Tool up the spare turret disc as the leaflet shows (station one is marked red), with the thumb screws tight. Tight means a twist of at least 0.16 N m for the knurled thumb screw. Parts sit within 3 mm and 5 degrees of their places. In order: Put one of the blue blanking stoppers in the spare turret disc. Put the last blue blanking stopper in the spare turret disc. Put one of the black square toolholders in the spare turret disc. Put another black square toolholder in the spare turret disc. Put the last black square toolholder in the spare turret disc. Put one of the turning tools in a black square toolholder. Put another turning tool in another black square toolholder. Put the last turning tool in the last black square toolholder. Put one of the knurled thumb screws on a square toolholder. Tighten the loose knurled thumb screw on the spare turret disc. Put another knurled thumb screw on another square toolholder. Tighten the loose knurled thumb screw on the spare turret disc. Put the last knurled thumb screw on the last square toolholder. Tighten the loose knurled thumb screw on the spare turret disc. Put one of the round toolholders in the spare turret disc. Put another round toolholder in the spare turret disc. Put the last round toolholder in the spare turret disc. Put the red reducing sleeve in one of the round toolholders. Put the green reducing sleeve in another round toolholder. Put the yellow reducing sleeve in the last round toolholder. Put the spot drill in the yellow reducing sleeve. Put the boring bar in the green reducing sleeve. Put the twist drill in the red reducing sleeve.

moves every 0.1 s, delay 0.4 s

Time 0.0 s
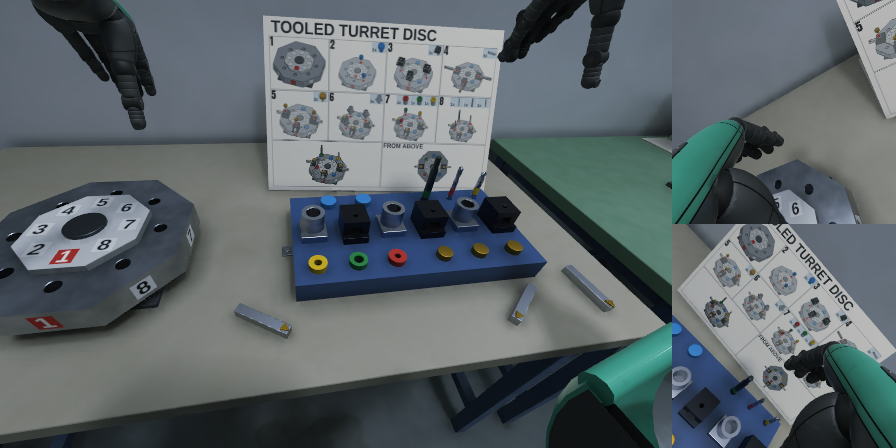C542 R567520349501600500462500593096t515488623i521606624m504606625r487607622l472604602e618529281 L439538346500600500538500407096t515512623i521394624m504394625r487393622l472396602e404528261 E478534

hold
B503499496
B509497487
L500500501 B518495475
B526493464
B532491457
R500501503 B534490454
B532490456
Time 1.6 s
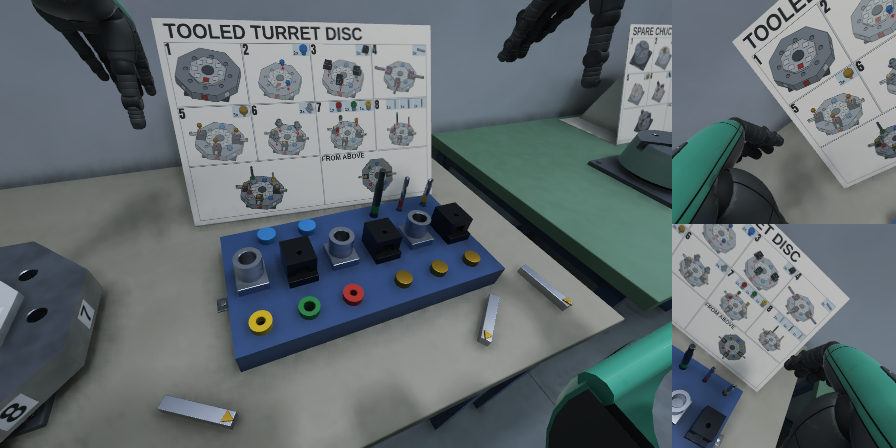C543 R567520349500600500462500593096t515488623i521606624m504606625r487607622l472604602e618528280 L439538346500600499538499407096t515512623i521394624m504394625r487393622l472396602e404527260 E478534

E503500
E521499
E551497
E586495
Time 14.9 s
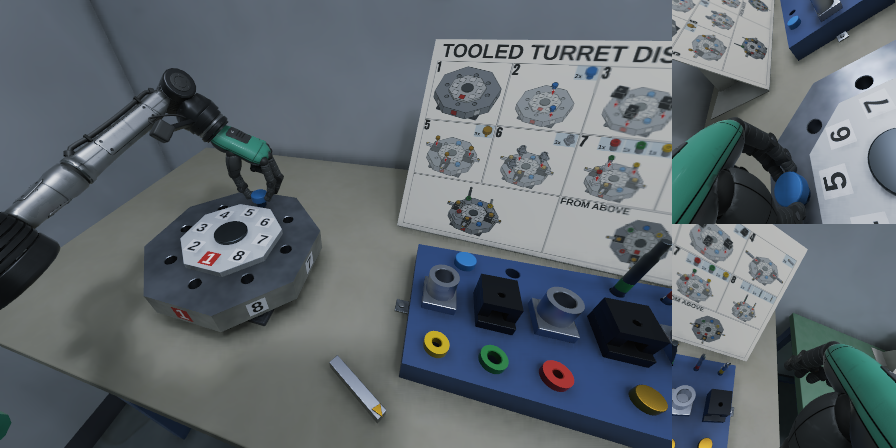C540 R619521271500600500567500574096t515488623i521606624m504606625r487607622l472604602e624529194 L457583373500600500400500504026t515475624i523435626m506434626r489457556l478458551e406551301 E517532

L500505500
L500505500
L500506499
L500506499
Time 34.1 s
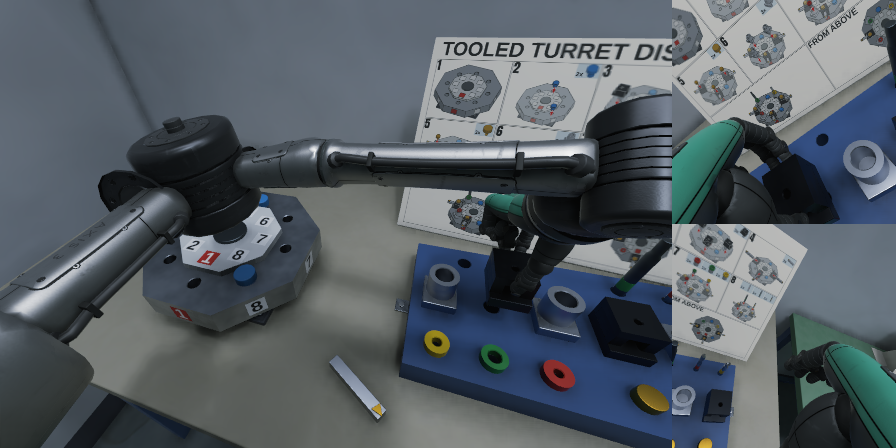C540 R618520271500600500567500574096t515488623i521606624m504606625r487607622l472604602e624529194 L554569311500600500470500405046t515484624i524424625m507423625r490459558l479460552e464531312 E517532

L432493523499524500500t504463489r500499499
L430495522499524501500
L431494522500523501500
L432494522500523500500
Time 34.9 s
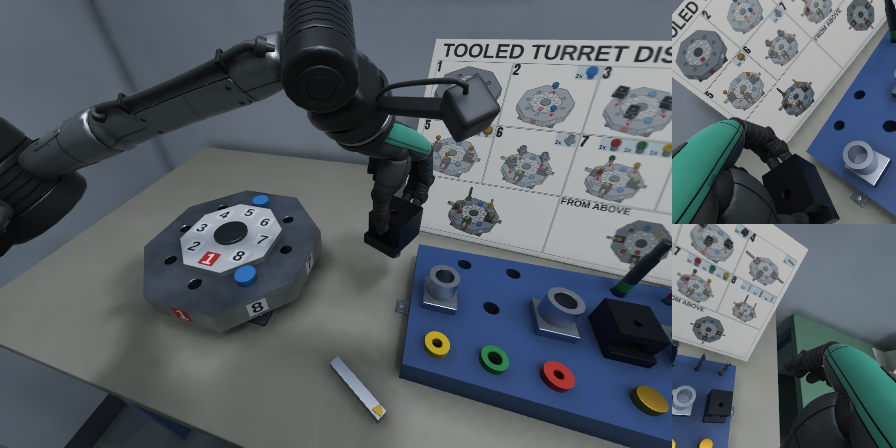C540 R619521271500600500567500574096t515488623i521606624m504606625r487607622l472604602e624529194 L511558325500600500427500432046t515484624i525424625m507423625r490458556l478459551e408536303 E517532

L432494523499524500500
L432495523499524500500
L432495523500523501500
L432495522500523501500
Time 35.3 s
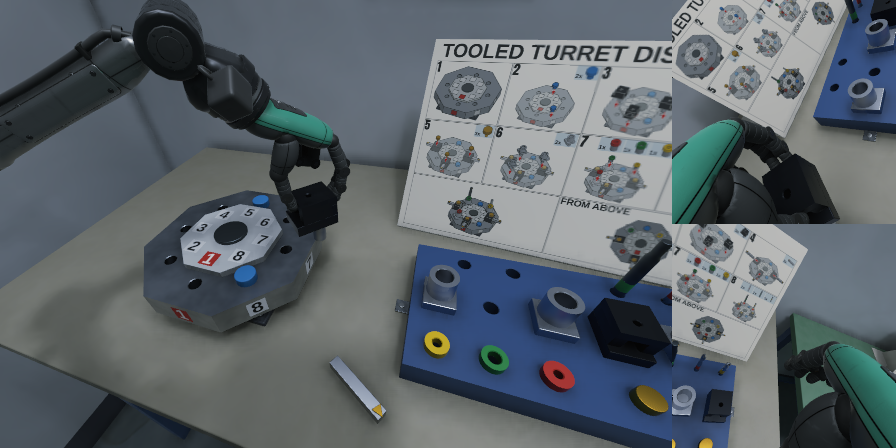C540 R619521271500600500567500574096t515488623i521606624m504606625r487607622l472604602e624529194 L483557335501600501409501459046t515484624i525424625m507423625r490458556l478459551e390538287 E517532

L432494522499524501500e503497504
L432495522499524501500
L438498521500522501500
L449508517499519501500
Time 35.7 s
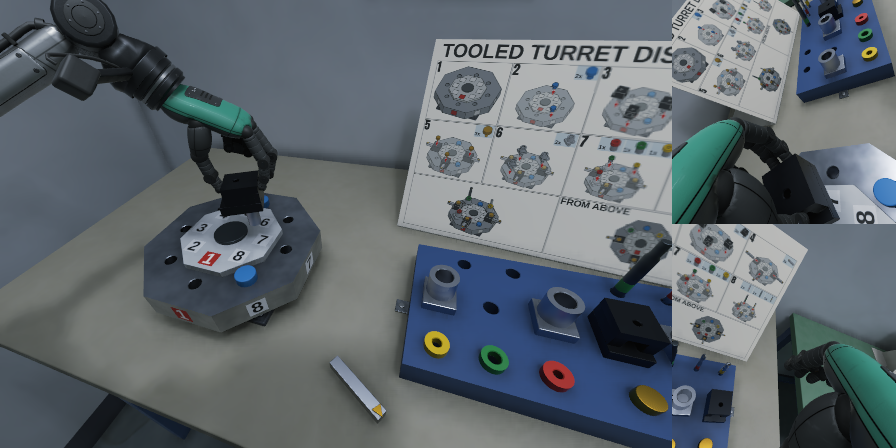C540 R619521271500600500567500574096t515488623i521606624m504606625r487607622l472604602e624529194 L456556344501600501400501490046t515484624i525424625m507423625r490458556l478459551e386538282 E517532

L465517511499514501500
L482524505
L495521501
L500510499
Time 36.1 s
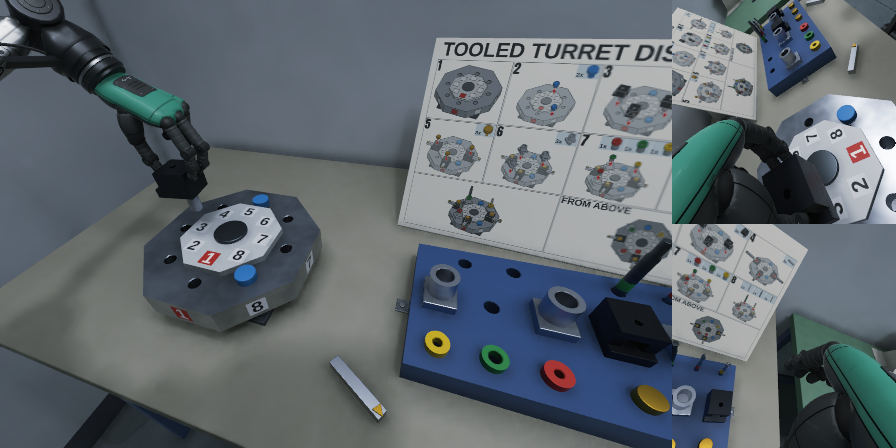C540 R618520271500600500567500574096t515488623i521606624m504606625r487607622l472604602e624529194 L429555352501600501402501521046t515484624i525424625m507423625r490458556l478459551e390537287 E517532

hold
hold
hold
hold
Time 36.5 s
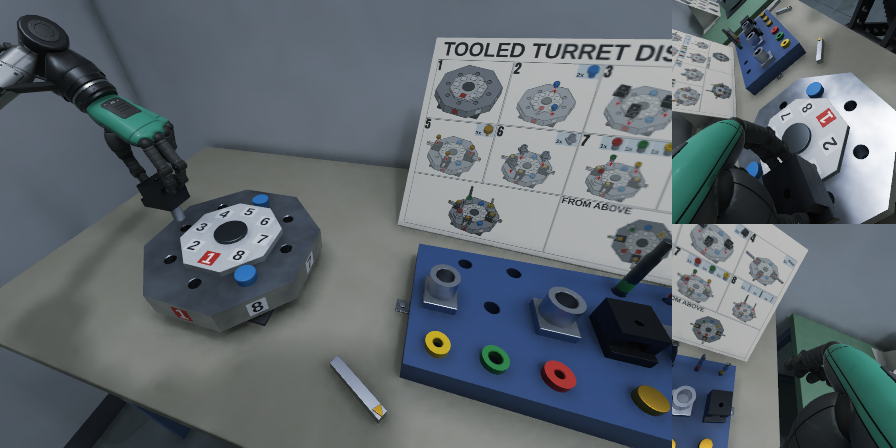C540 R619520271500600500567500574096t515488623i521606624m504606625r487607622l472604602e624529194 L422565355501600500404501530046t515484624i525424625m507423625r490458556l478459551e390539287 E517532

hold
L501496498
hold
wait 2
L501497498
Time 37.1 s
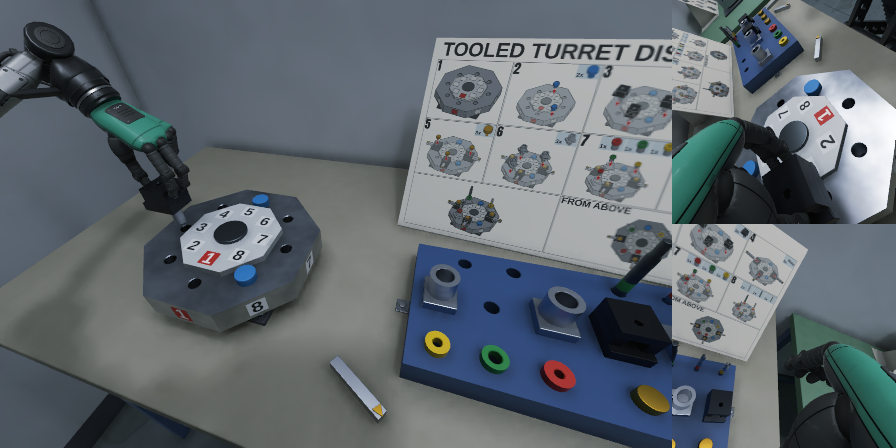C540 R618520271500600500567500574096t515488623i521606624m504606625r487607622l472604602e624529194 L422565355501600500404500530046t515484624i525424625m507423625r490458556l478459551e390539287 E517532

L501499498500501501500
L501501498501501501500
L501503498
L500503498
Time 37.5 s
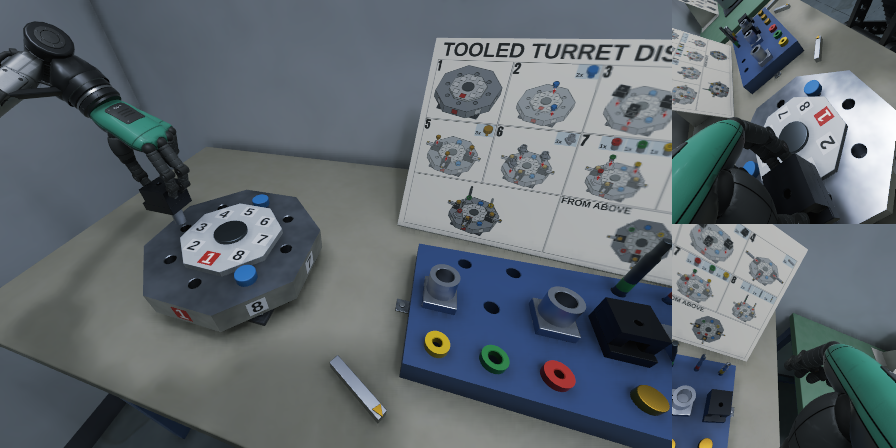C540 R618520271500600500567500574096t515488623i521606624m504606625r487607622l472604602e624529194 L422565355500600500404500530046t515484624i525424625m507423625r490458556l478459551e390539287 E517532

L500502499
L501502499
L501502499
L501502499
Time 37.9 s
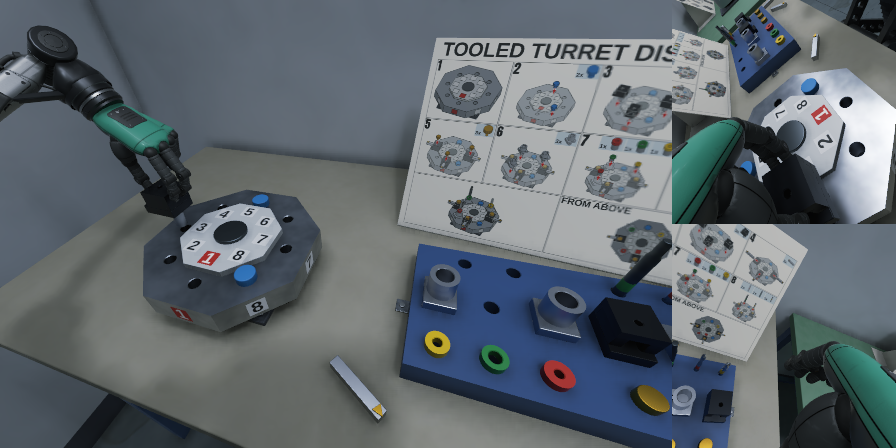C540 R618520271500600500567500574096t515488623i521606624m504606625r487607622l472604602e624529194 L422567354500600501405499530046t515484624i525424625m507423625r490458556l478459551e390539286 E517532

L500502499
L500502499
L500502499
L500502499
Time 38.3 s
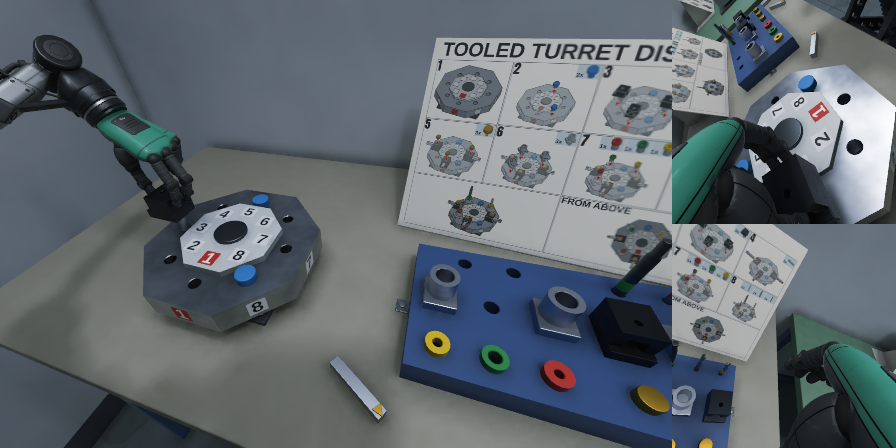C540 R618520271500600500567500574096t515488623i521606624m504606625r487607622l472604602e624529194 L422569354500600501405499530046t515484624i525424625m507423625r490458556l478459551e389540286 E517532

L500502498
L500502498
L500502499
L500502499
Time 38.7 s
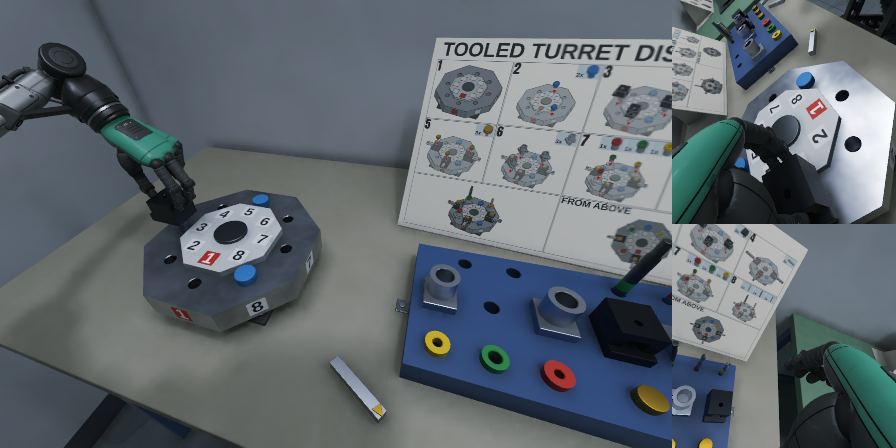C540 R618520271500600500567500574096t515488623i521606624m504606625r487607622l472604602e624529194 L422572354500600501405499530046t515484624i525424625m507423625r490458556l478459551e389540286 E517532

L500502499t505463489i497519496m499518494r500499500
L500502499
L500503499
L500503499
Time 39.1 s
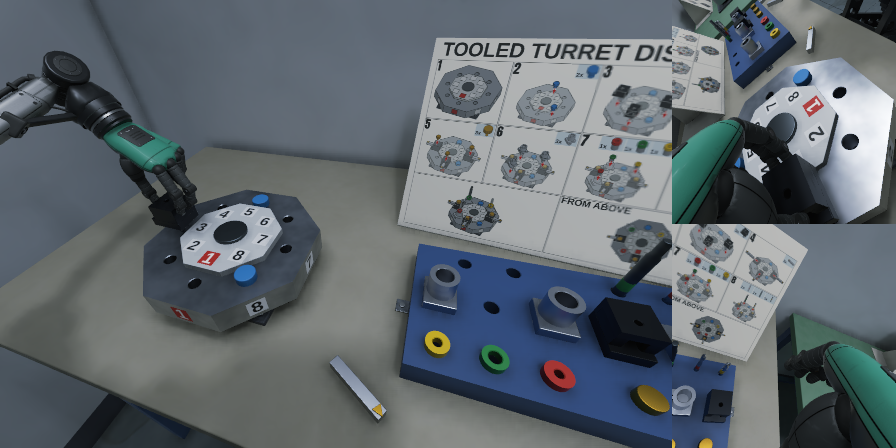C540 R618520271500600500567500574096t515488623i521606624m504606625r487607622l472604602e624529194 L422574354500600501405499530046t515484624i525424625m507423625r490458556l478459551e389541285 E517532

L501502499
L501501499
L500502499
L500502498t502463489
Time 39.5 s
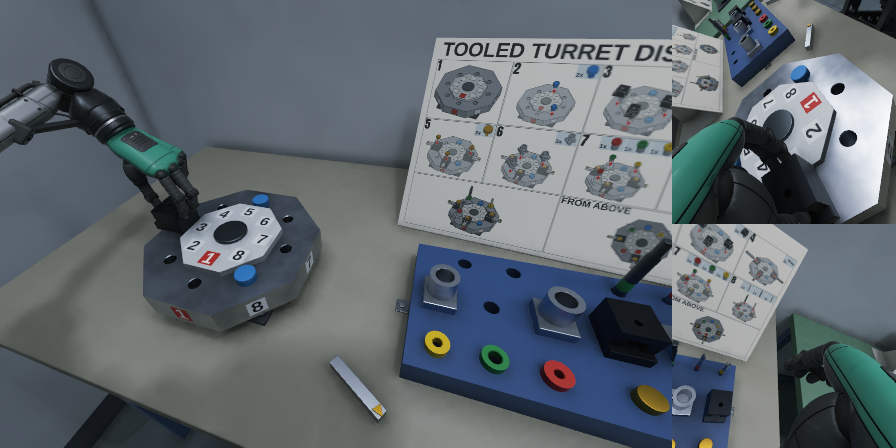C540 R618520271500600500567500574096t515488623i521606624m504606625r487607622l472604602e624529194 L422577354500600501405499530046t516484624i523423625m506424625r490457556l478458551e389541285 E517532

L500502498
hold
hold
L500497500500500500500
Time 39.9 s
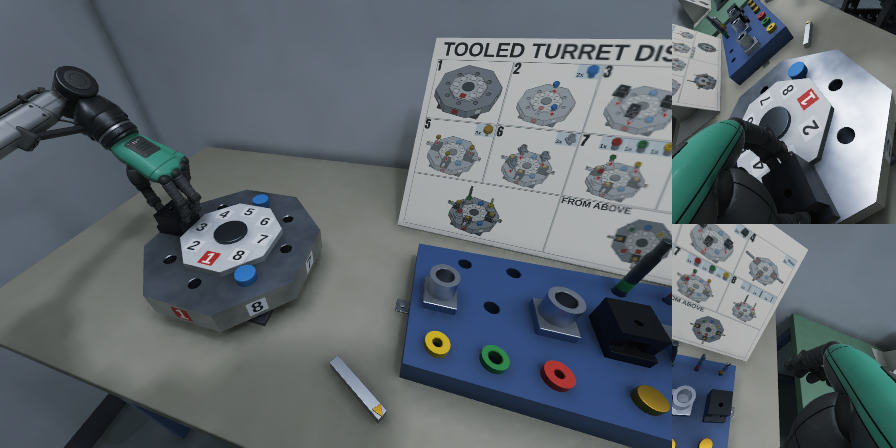C540 R618520271500600500567500574096t515488623i521606624m504606625r487607622l472604602e624529194 L422578355500600501405500530046t516484625i523423625m506424625r490457556l478458551e388542285 E517532

hold
hold
hold
L500496499
hold
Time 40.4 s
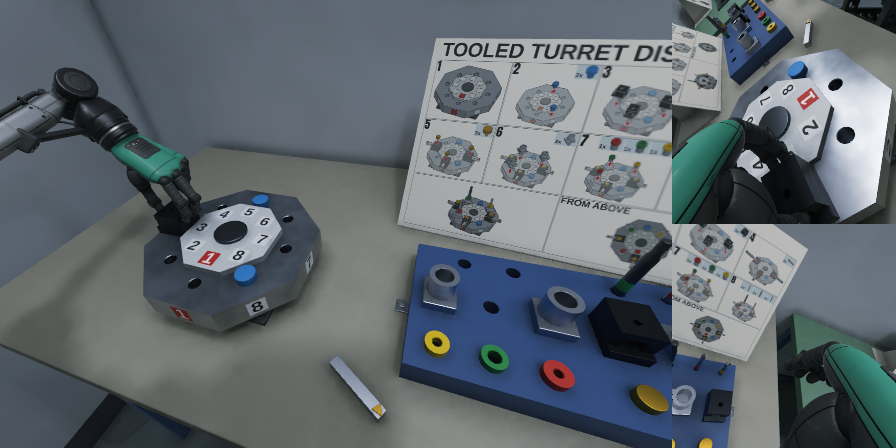C540 R618520271500600500567500574096t515488623i521606624m504606625r487607622l472604602e624529194 L422578355500600501405500530046t516484624i523424625m506424625r490457556l478458551e388542285 E517532

hold
Lt501463489
hold
L500499499t500479496i499510498m500510497
Lt501498500i500501500m500501500
Lt501501500i500499500m500499500
Lt501501500i500498500m500499500
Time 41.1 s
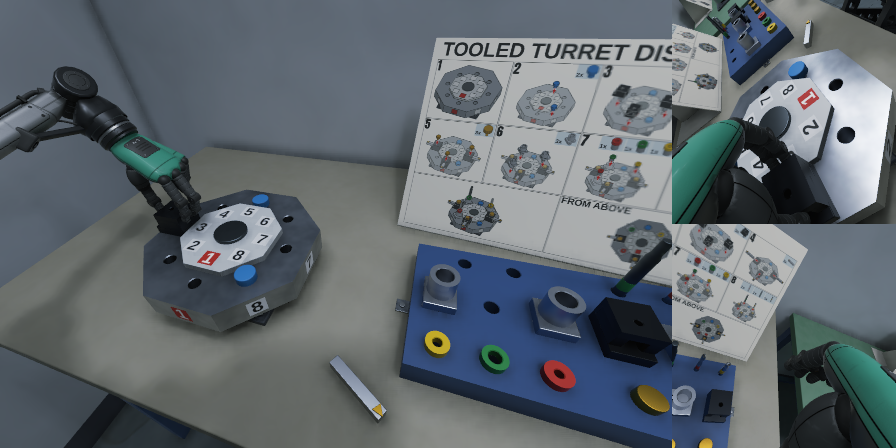C540 R618520271500600500567500574096t515488623i521606624m504606625r487607622l472604602e624529194 L422578355500600501405500530046t515484624i523424625m506424625r490457556l478458551e388542285 E517532

Lt501501500i500498500m500498500
L500500500t501502500i500498500m500498500
Lt500504500i500496500m500496500r500501502l500501502
Lt500502500i500498500m500497500r500500504l500501503
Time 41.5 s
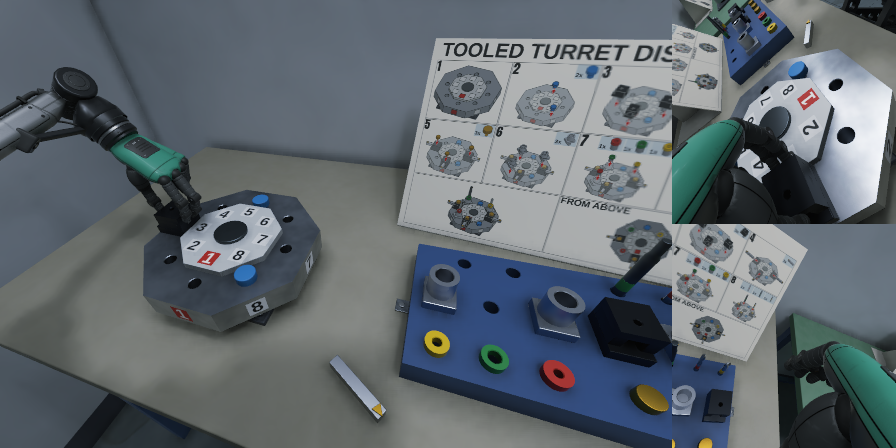C540 R618520271500600500567500574096t515488623i521606624m504606625r487607622l472604602e624529194 L422578355500600502405500530050t515487625i523422625m506422625r490457556l478458551e388542285 E517532

L500497499t499500500m500499500r500501503l501503504
L501490499499501501500r500502506l501501505
L500484499t500498500r500502505
L501480500500500500500r500501505l500500503
L500482500t500499500
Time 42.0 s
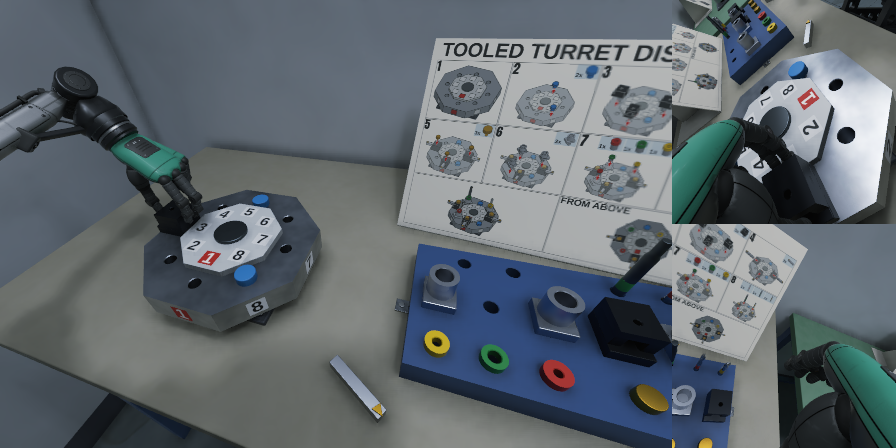C540 R618520271500600500567500574096t515488623i521606624m504606625r487607622l472604602e624529194 L422578355500600501405500530057t516490625i523418625m506418625r490458559l478460554e388542285 E517532

Ll500500502
hold
L500500500
hold
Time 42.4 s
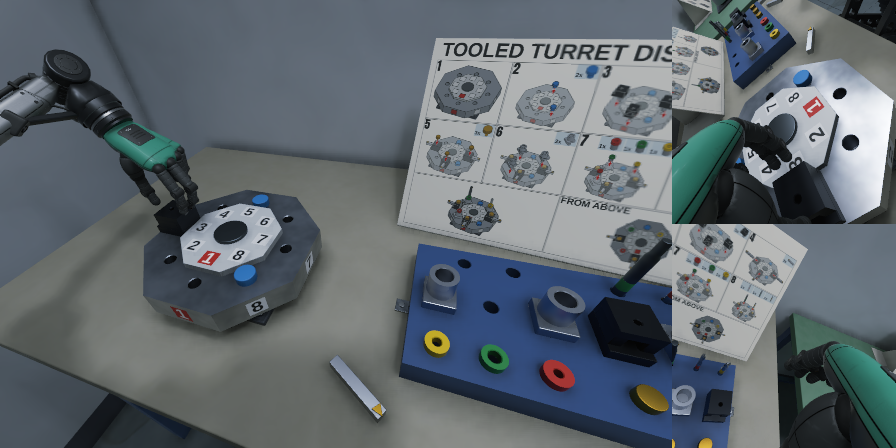C540 R618520271500600500567500574096t515488623i521606624m504606625r487607622l472604602e624529194 L422571355500600501405499531055t515488625i523418625m506419625r490460565l479461558e389541286 E517532

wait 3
L499500501
hold
L500500500
hold
hold
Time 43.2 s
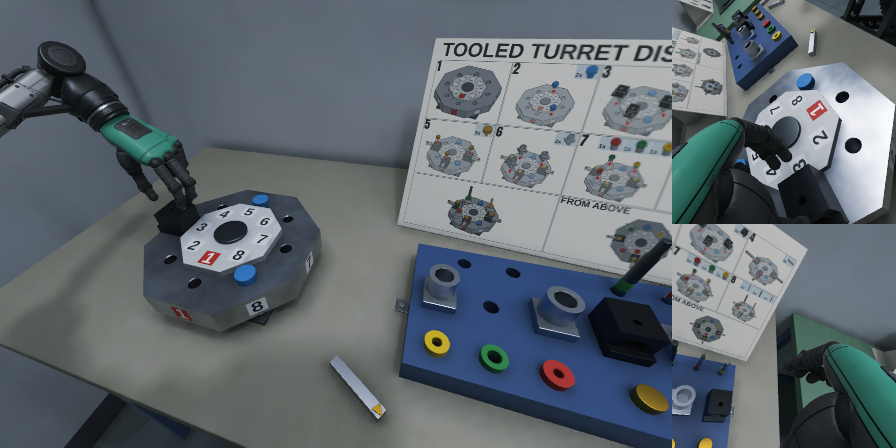C540 R618520271500600500567500574096t515488623i521606624m504606625r487607622l472604602e624529194 L422571355500600501405499531055t515488625i523418625m506419625r490460566l479461560e389541287 E517532

L500495500t500502500i500498500m500497500
L500491500t500505500i500495500m500495500
L500492500
Lt500503500
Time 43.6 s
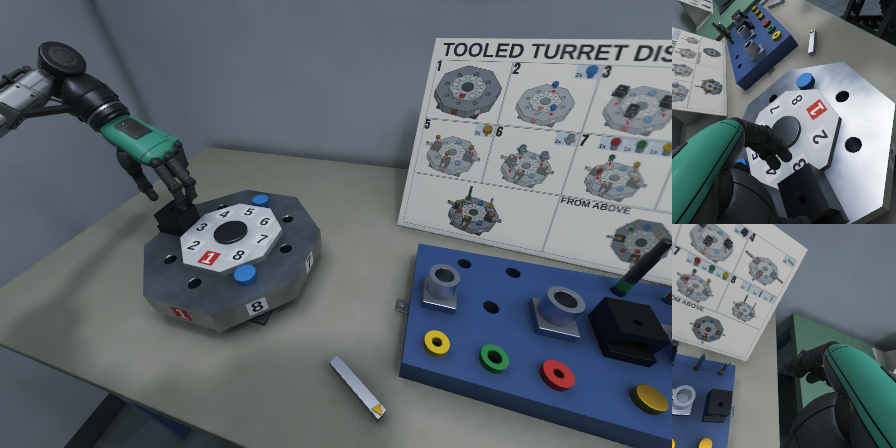C540 R618520271500600500567500574096t515488623i521606624m504606625r487607622l472604602e624529194 L422571355500600501405499531055t515488625i523418625m506419625r490460566l479461560e389541287 E517532

hold
hold
hold
L500499500 B499496500
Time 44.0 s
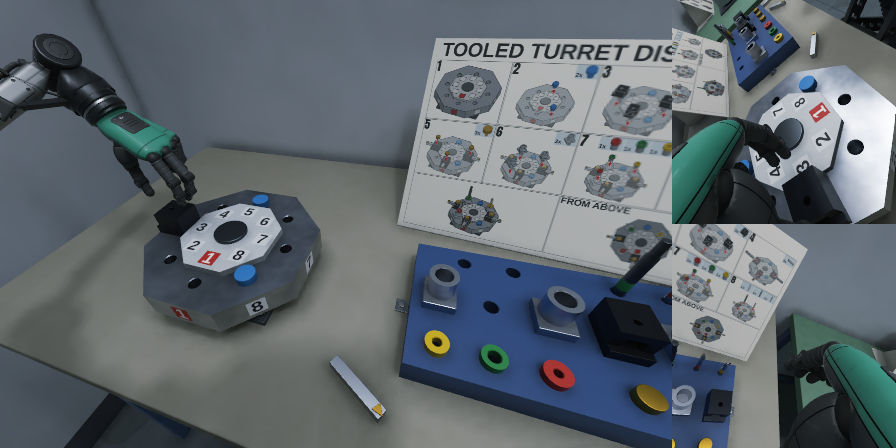C540 R618520271500600500567500574096t515488623i521606624m504606625r487607622l472604602e624529194 L422568355500600501405499531064t515493625i523414625m507414625r490460566l479461560e390540287 E517532

B498490500
B497482500
B496475500
B494468500
B492462500
B491456499
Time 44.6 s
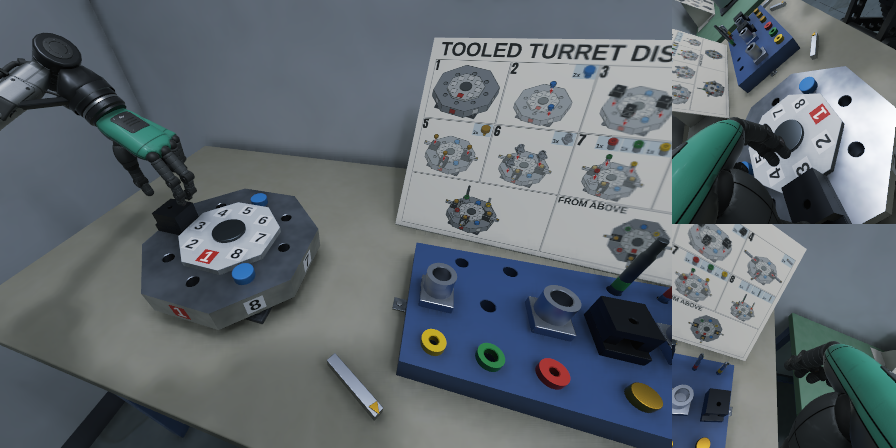C540 R619520271500600500567500574096t515488623i521606624m504606625r487607622l472604602e625529194 L422568355500600501405500531064t515493625i523414625m507414625r490460566l479461560e391540287 E517532

B491451499
B490447500
B489443500
B489441499
